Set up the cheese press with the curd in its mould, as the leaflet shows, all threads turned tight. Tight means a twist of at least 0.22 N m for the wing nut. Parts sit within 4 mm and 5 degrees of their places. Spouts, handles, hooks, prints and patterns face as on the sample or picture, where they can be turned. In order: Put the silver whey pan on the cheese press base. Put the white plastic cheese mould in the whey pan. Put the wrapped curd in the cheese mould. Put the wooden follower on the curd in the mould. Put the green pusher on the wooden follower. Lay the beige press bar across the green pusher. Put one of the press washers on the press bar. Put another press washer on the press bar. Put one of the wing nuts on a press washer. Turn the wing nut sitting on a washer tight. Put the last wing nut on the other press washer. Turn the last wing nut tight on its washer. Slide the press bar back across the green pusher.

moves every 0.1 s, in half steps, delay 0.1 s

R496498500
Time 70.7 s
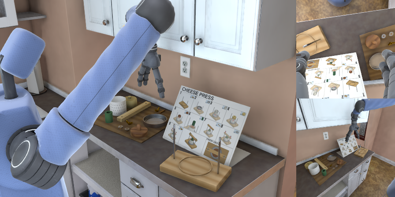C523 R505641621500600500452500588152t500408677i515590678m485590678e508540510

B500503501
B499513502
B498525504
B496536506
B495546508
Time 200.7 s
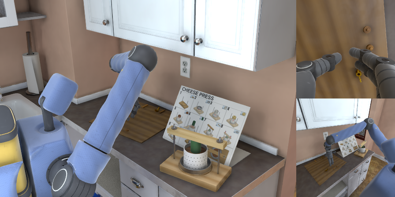C523 R468711695499600500414499449022t500480676i515516678m485532678e489595588

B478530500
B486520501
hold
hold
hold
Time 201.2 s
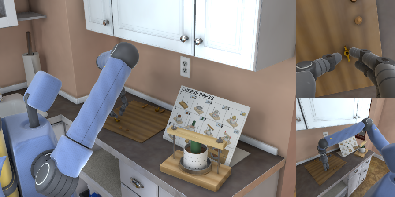C523 R455711702500600500414500449022t500480676i515516678m485532678e480595593

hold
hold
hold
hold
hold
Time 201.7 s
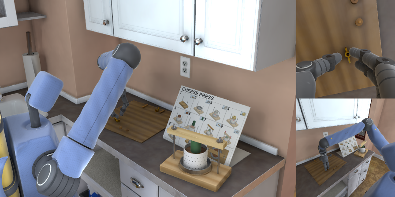C523 R455711701500600500414500449022t500480676i515516678m485532678e479595593

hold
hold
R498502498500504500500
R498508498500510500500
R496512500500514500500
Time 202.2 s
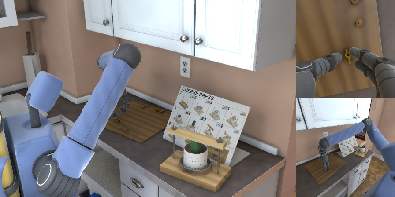C523 R455711701500600500413500451022t500480676i515516678m485532678e480596593

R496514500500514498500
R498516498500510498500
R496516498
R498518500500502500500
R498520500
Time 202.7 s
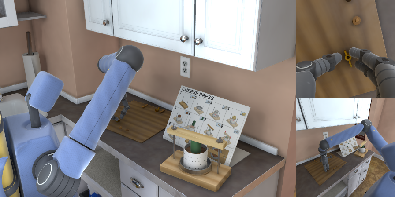C523 R455716701500600500409500459022t500480676i515516678m485532678e482599595

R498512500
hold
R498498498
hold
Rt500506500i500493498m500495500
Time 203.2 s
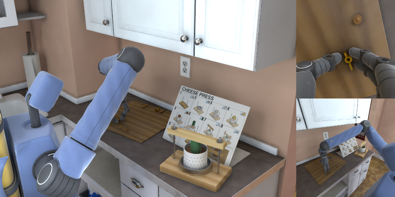C523 R455719701500600500409500459022t500480676i515516678m485532678e483600596

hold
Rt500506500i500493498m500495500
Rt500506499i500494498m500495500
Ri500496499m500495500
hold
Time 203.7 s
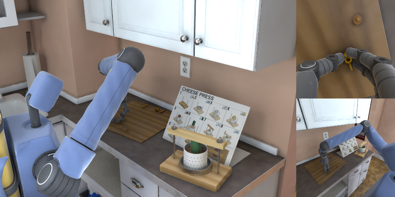C523 R455719701500600500409500459007t500488676i515508676m485526678e483600596

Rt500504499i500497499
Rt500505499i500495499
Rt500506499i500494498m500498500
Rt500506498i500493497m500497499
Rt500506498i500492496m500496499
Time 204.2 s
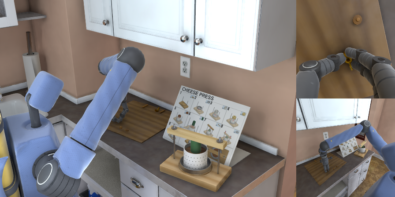C523 R455719701500600500409500459003t500490677i515507676m485524679e483600596

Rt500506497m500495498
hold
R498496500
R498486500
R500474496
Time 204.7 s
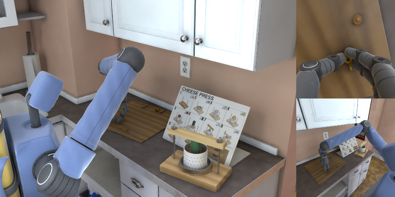C523 R455718701500600500409500459002t500490676i515507676m485523678e483600596

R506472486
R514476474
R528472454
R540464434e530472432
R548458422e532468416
